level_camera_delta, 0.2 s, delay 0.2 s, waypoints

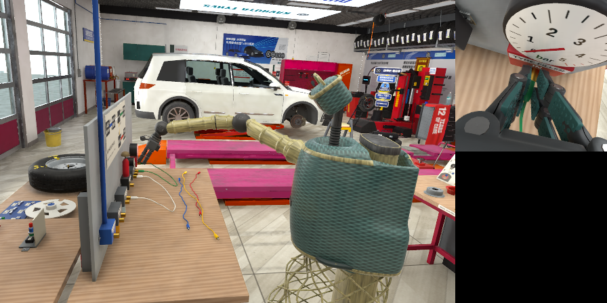R -486 593 1901, -49 87 -8, -17 -1 99, 12. Base. Camera 725, 2 26 97, 100 -6 0

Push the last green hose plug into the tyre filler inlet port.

R500500500500499500513
